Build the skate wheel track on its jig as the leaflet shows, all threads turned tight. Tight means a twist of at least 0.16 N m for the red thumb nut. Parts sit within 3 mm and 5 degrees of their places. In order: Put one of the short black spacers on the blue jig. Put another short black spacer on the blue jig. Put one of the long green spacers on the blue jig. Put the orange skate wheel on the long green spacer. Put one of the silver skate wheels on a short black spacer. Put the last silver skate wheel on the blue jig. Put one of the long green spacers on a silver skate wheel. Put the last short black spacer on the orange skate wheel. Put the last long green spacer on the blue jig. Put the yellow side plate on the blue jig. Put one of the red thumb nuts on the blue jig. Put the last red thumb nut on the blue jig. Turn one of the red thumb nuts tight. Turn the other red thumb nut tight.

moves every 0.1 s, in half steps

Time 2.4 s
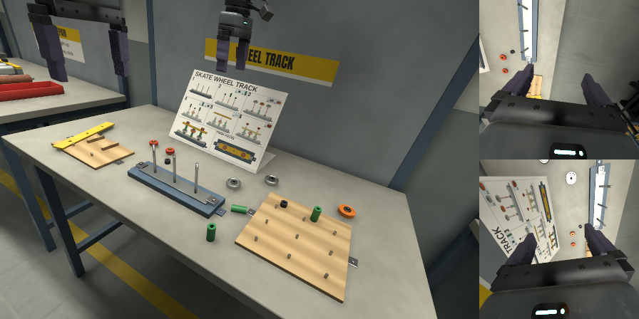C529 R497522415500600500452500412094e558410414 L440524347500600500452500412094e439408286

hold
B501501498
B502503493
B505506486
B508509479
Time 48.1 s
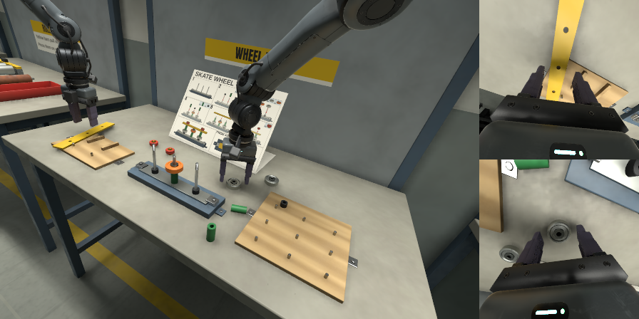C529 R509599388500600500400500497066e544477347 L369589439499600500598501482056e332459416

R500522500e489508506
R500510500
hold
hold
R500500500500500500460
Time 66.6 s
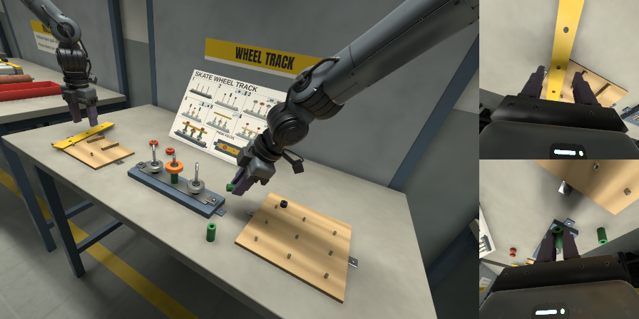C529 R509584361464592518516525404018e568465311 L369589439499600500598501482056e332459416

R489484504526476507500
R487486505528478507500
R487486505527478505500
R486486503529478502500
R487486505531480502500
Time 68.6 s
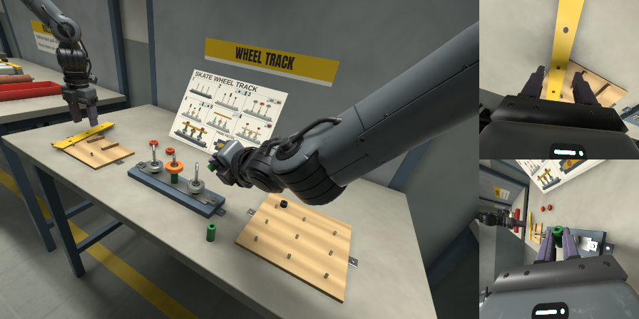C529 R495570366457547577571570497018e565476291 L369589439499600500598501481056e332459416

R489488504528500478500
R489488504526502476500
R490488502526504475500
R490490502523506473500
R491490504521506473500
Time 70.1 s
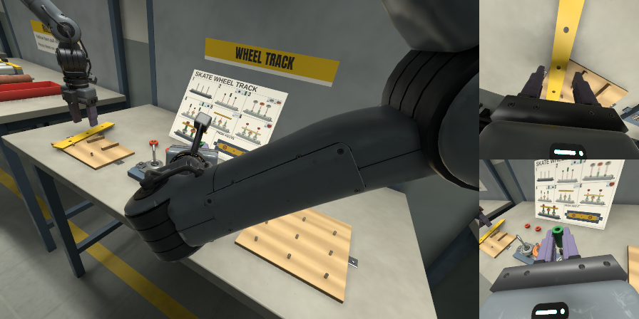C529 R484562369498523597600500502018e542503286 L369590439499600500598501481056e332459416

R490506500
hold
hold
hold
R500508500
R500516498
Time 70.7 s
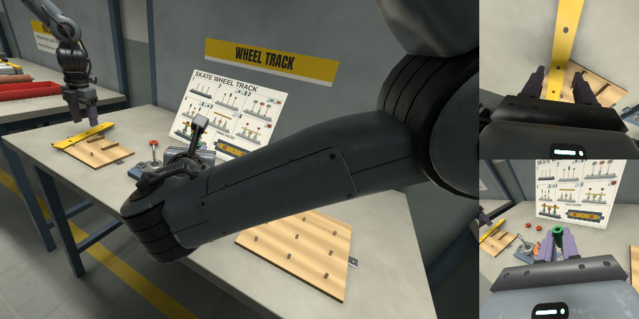C529 R483564369497523597600500503018e540504285 L369589439499600500598501482056e332459416

R500518498
R500520498
R500528500
R500538500
R500550500
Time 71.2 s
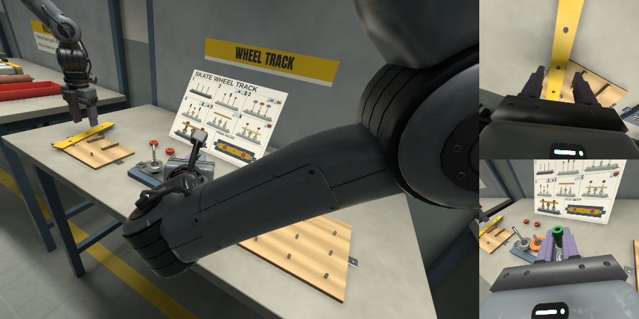C529 R483571368497522597600500503018e537507285 L369589440499600500598501482056e332459416

R500558500
R500548500
R500530500
R500514500
hold
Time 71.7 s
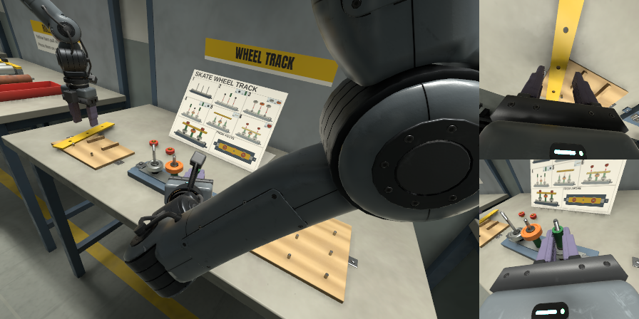C529 R483582368497522597600500503018e530511286 L369589439499600500598501481056e332459416

hold
hold
R500500500500500500514
hold
hold
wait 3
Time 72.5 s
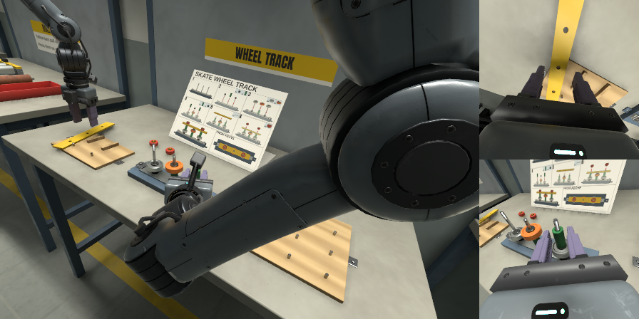C529 R483582368497522597600500503032e530511286 L369589439499600500598501482056e332459416

R500488500
R500464500
R502438500500500500506
R506414501
R516416501497498507500
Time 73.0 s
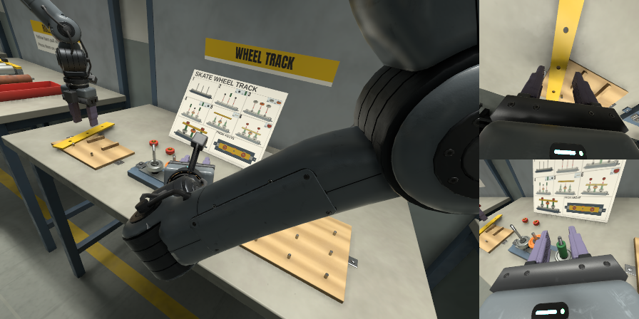C529 R483572368497523597600500503038e538506284 L369589440499600500598501481056e332459416

R529438502491492518500
R535466503487488525500
R533488504485486527500
R529502502481486526500
R531510502478488525500
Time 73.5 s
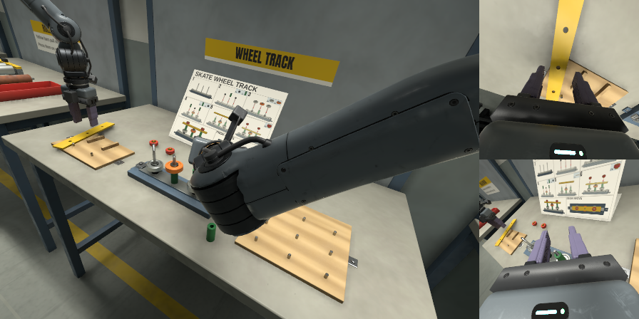C529 R491560369484532593597520510038e555489282 L369590439499600500598501481056e332459416

R533514502476490525500
R529518500474492524500
R529520500472494522500
R531520500469496520500
R533520500469498516500
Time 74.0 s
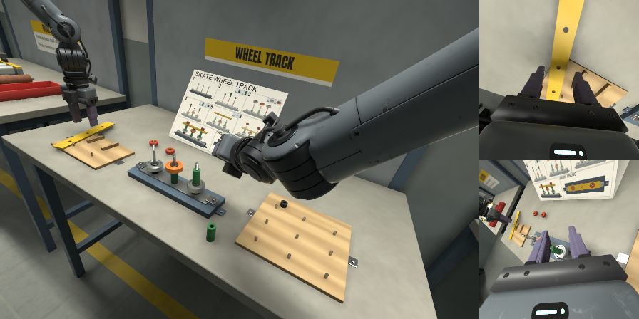C529 R499565369468548582590544509038e564476282 L369589439499600500598501482056e332459416

R531520500468498514500
R531520500468500514500
R533520500466504513500
R532520498465506509500
R532518498465508507500e510480520
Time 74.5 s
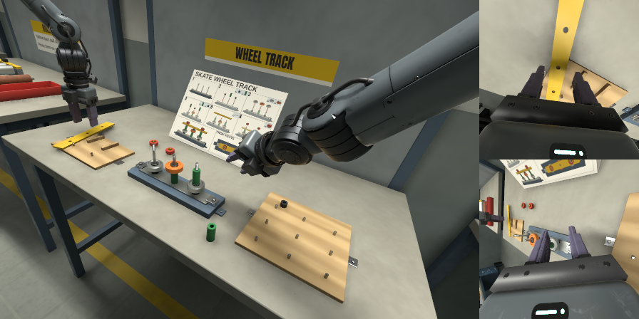C529 R509571369461568563582556490038e567469284 L369589439499600500598501481056e332459416

R535518499466510505500
R535520499465512501500
R532520498465512499500
R535520499467514498500
R536520499469518496500
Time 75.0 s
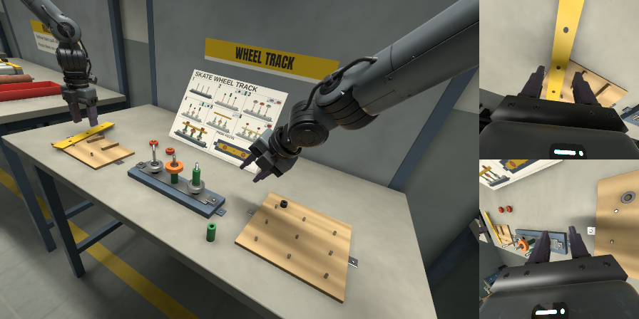C529 R518576369467584542578550463038e569466290 L369589440499600500598501481056e332459416

R536518497470518494500
R536518499472518493500
R536518499472520491500
R536518499473522489500
R536516499475522489500
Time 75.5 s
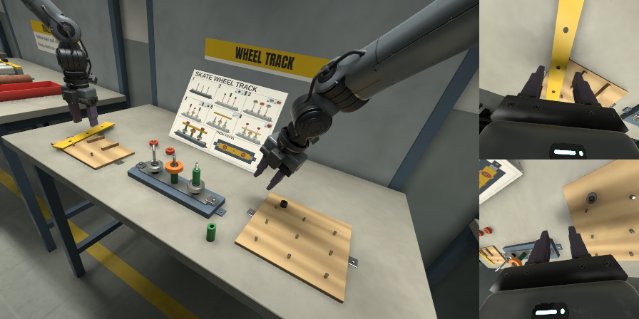C529 R528581368479595523572531437038e568468299 L369589440499600500598501481056e332459416

R538516498475522489500
R537516501477524486500
R539518500478524484500
R543518500478524484500
R543518500483520487500
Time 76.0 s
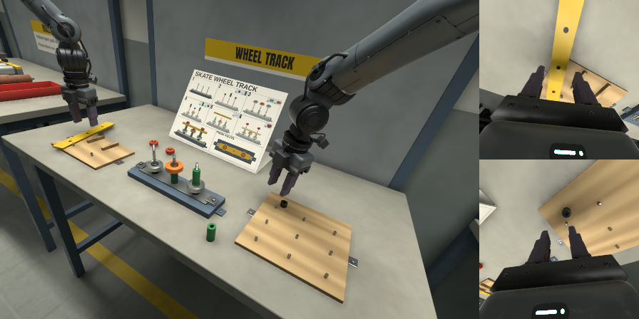C529 R539586368495600505557507418038e566471310 L369589439499600500598501482056e332459416

R539516502490514490500
R529512500495506495500
hold
R502502500
hold
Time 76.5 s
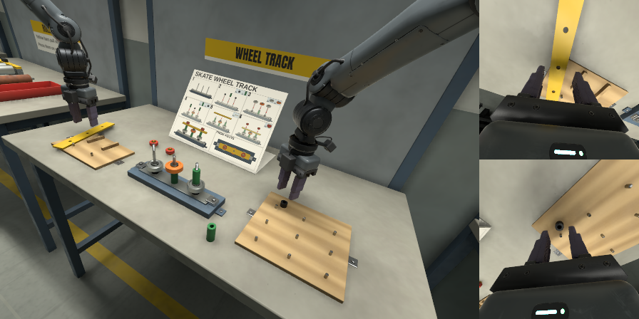C529 R545589368500600500552500415038e564472313 L369589439499600500598501481056e332459416

hold
R500514500
R500530500e493510514
R498538498
R500536500500500500488
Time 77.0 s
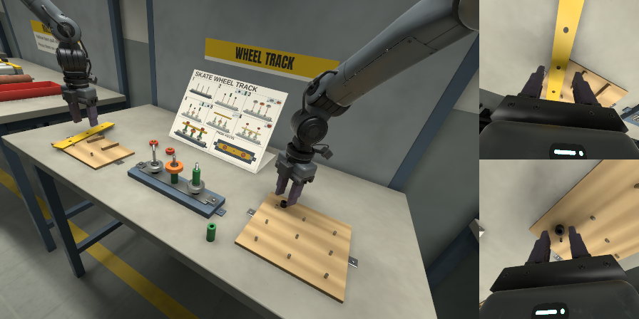C529 R545594368500600500552500415038e563475315 L369590439499600500598501482056e332459416

R500530498
R500520500
R500510500
hold
R500500500
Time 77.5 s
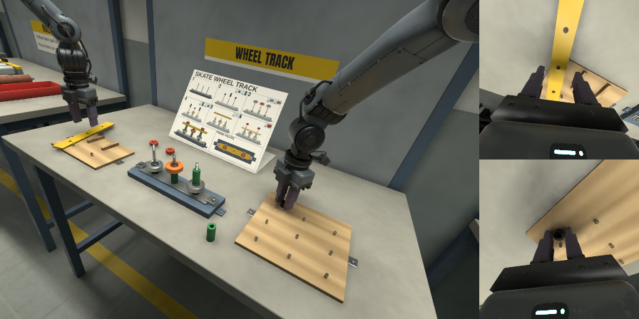C529 R545599368500600500552500415026e561477316 L369589439499600500598501482056e332459416

R500500500500500500474
hold
hold
hold
R500496500
R500476500
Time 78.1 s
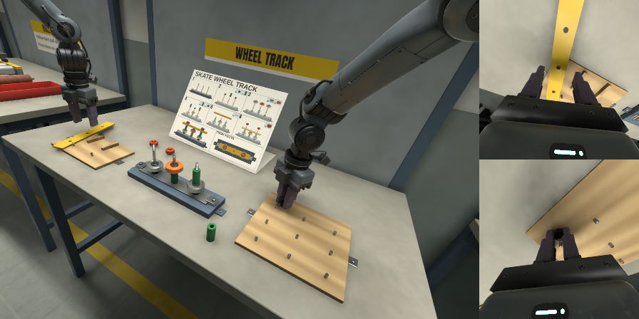C529 R545599368500600500552500415019e561477316 L369589439499600500598501481056e332459416

R496452501500502500500
R470438504500508500500
R438438508500514500500
R412450509500522500500
R400464512498530500500
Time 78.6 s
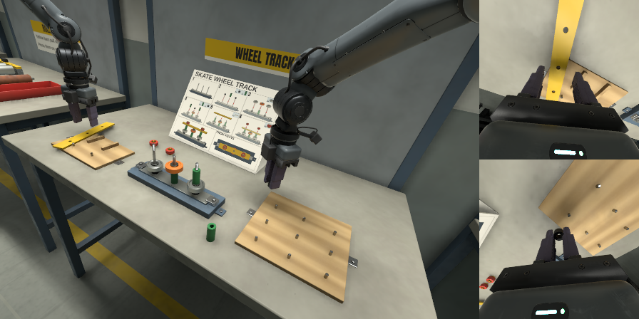C529 R531583370500600501540500408019e564473315 L369590439499600500598501482056e332459416

R396470511498532500500
R396470512500532500500e476518544
R398470510500532500500
R398468512500532500500
R396468511498532500500
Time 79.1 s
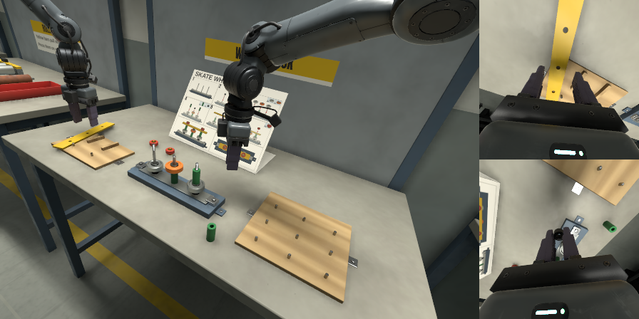C529 R505575372500600501514501401019e556479327 L369590440499600500598501481056e332459416

R396468511498532500500e456504576
R394470513500534500500e452480595
R398470512500532500500e445468601
R400476510498530500500e436466598
R406484509498526500500e430466589
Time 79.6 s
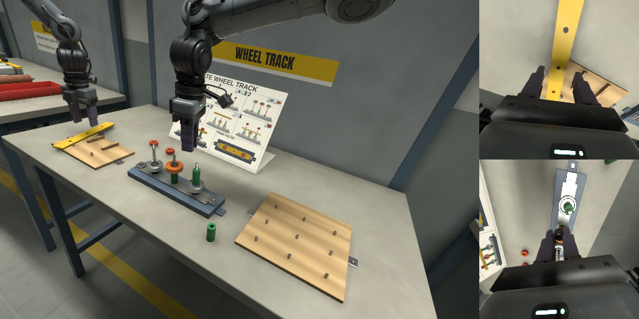C529 R474567376500600500481500402019e541475351 L369590439499600500598501481056e332459416

R432500507500516500500e443474562
R462512505e464484536
R484512501500502502500e485492515
hold
hold
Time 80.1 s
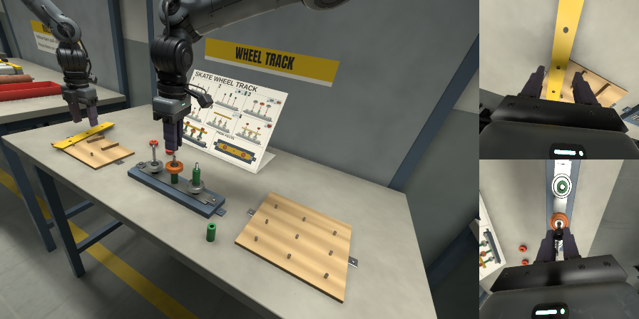C529 R466568377500600500477500403019e532471361 L369589439499600500598501481056e332459416

hold
R500512500
R498524500
R498526500
R498522502
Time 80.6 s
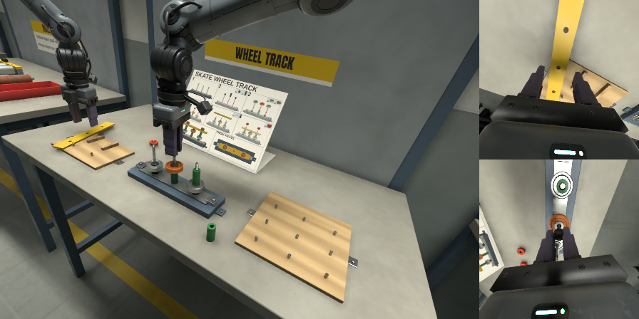C529 R466573377500600500477500403019e531473360 L369589439499600500598501482056e332459416

R500522502
R500526500
R500528500
R500524500
R500516500
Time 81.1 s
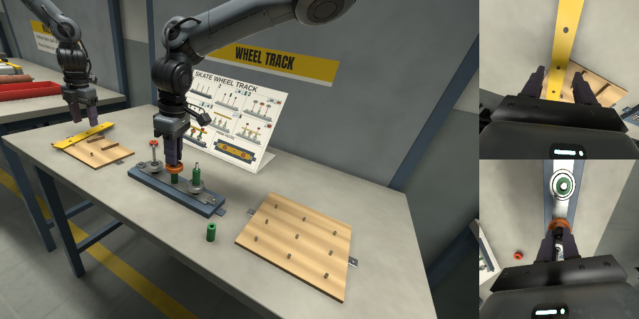C529 R466580377500600500477500403018e530477359 L369589440499600500598501481056e332459416

hold
hold
hold
R500500500500500500514
hold
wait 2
